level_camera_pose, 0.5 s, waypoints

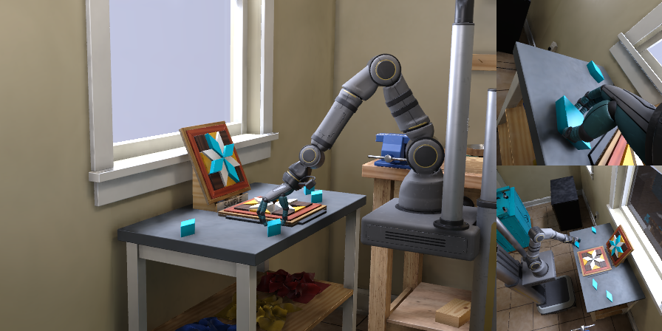R 77 492 1881, 0 100 0, -100 0 -1, 36, tips 13 14 105, 18 62 106, 3 62 105. Base. Camera 527, 0 17 99, 100 -1 0
R519623720500600500400500499036t500500500i500500500m500500500 B500500500

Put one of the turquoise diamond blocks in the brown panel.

R519619722500600500400500499020t500507499i499496499m501497499
